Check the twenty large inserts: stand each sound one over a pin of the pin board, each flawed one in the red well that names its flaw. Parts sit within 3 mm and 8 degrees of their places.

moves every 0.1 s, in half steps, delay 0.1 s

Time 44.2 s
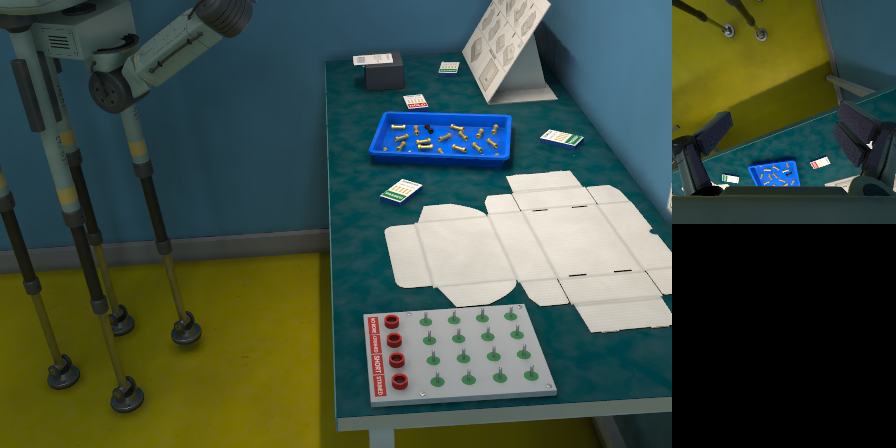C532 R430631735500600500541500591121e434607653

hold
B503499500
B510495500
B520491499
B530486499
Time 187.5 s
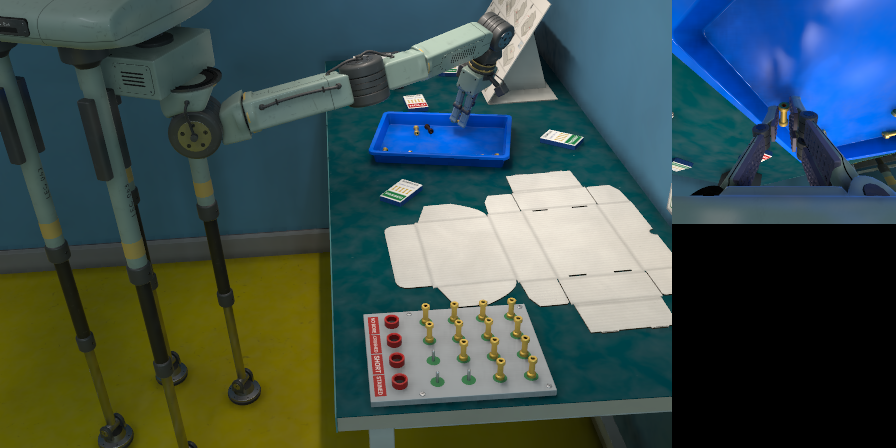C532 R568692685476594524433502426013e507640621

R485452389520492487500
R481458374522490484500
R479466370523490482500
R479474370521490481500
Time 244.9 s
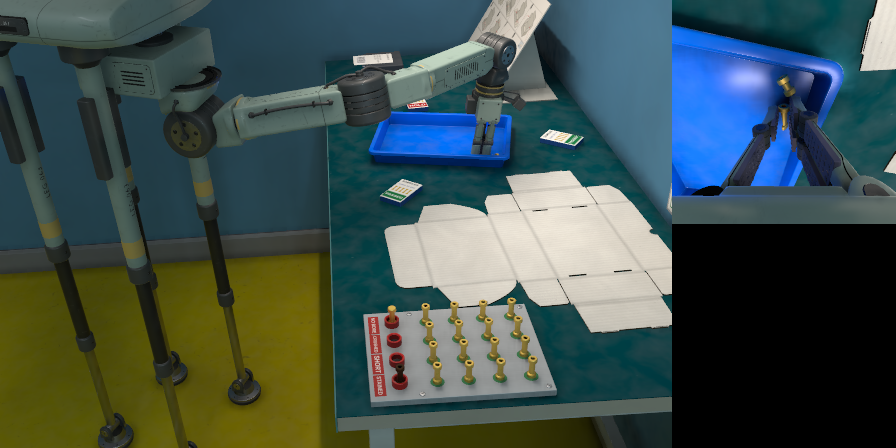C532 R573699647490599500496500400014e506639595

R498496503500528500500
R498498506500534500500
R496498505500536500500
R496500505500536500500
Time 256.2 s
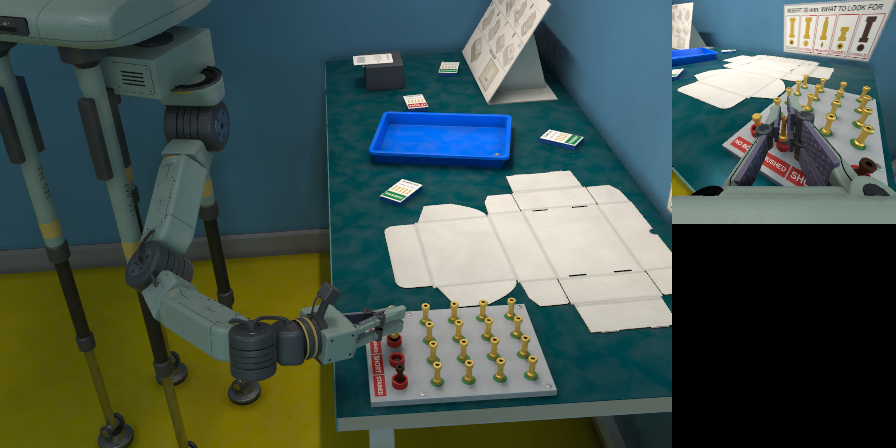C532 R510689486584521550551500414008e408690529

R500512500
R502512501
R502510501
R502508501
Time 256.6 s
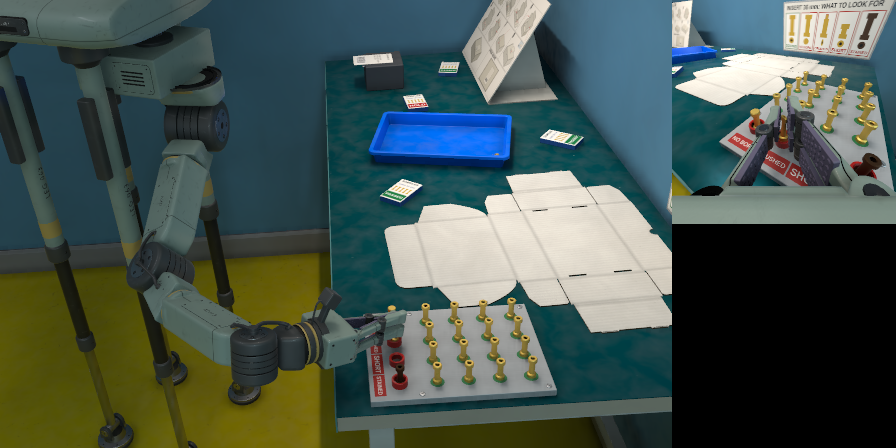C532 R510691486584521550551500414008e408691529

R502506501
hold
R502504501502500501500
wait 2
R500500500500500500500
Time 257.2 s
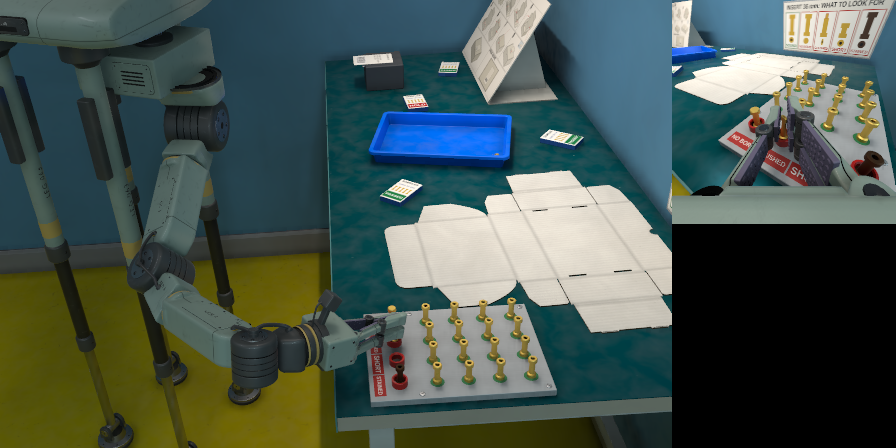C532 R510692486584521550551500414008e408691529

hold
hold
hold
R500500500500500500514
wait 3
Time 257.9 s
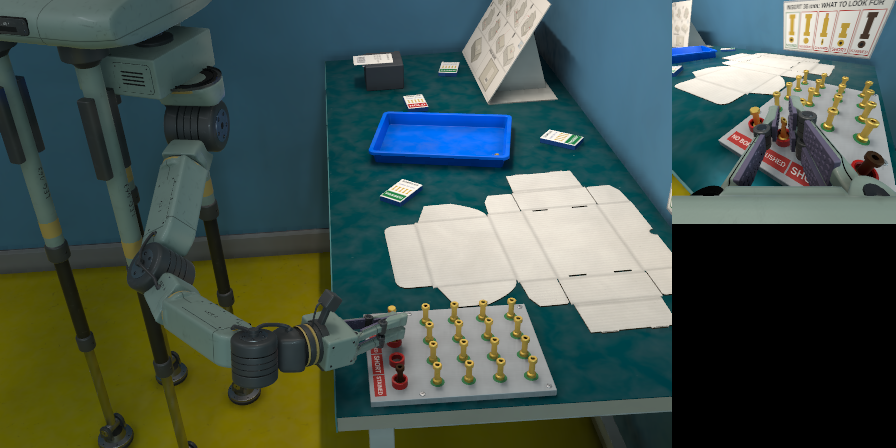C532 R510692486584521550551500414015e408691529

R500498500
R496484499
R495470504498498503500
R504460528491494506500
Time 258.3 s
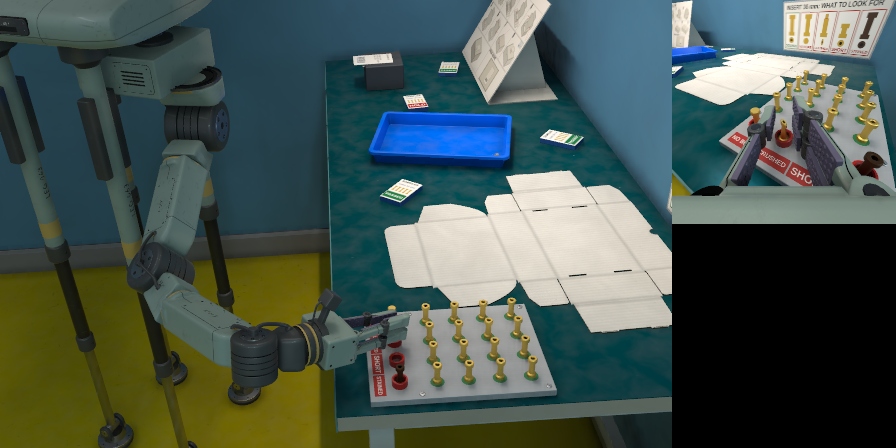C532 R510691486584521550551500414022e408691529

R520456557486488509500
R534460585479484512500
R543466604474480515500
R546472613472478514500
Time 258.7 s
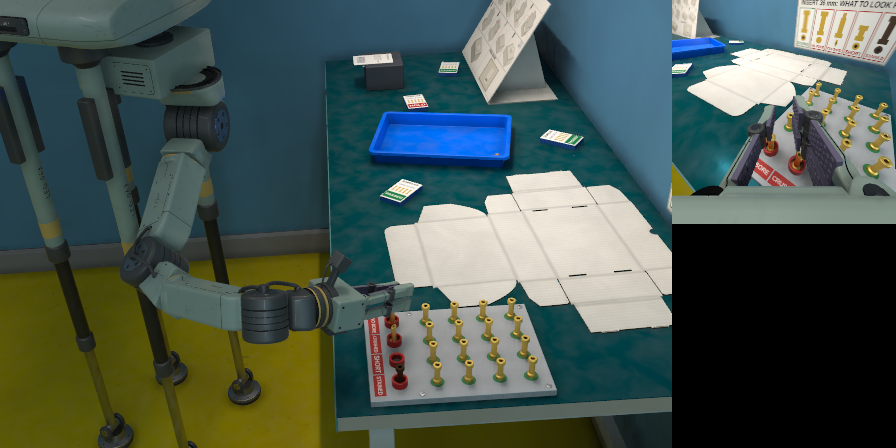C532 R514682497578531554558495419022e406687528

R549476618471474516491
R550484617472474514500
R552486618470474513500
R551488620470474513500
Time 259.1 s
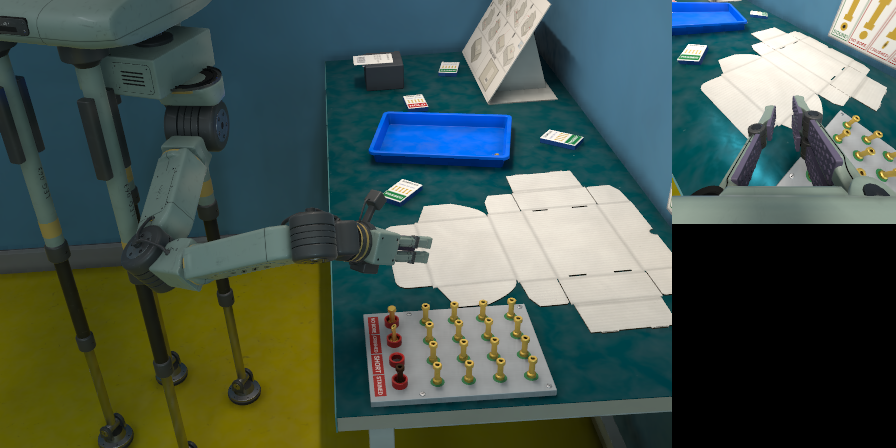C532 R524677522564551557572486432019e410679525

R551488620470472513500
R552492618470472513500e572434491
R552494621470472510500
R552496621470472510500
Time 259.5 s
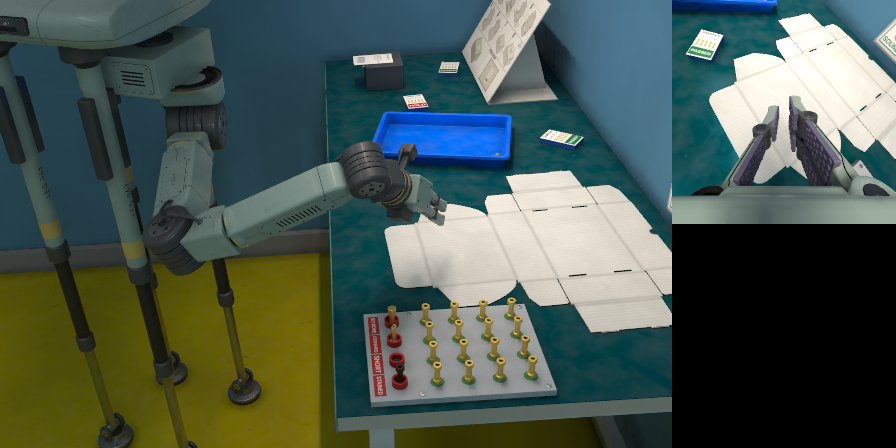C532 R535675547547569555585481451013e423667522

R551498620470472510500
R551500622470470510500
R551500622471470509500
R551504620472470507500
